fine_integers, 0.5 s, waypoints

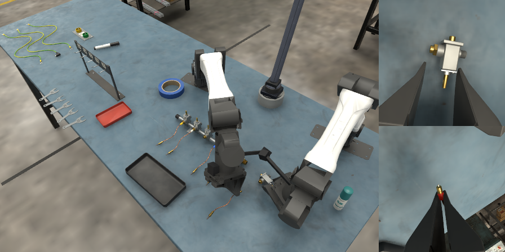R 471 119 57, 39 25 -89, 32 87 39, 5. L 372 179 22, -20 -40 -89, -92 38 4, 40. Camera 867 305 814, -51 -45 -73, -60 80 -7
47055,11894,5673,5565,26996,4752,537,37197,17926,2225,15212,-22504,3164,3990

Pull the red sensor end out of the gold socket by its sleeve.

48465,6698,9673,1163,26881,4284,0,37795,19129,1625,15365,-23231,2571,3991
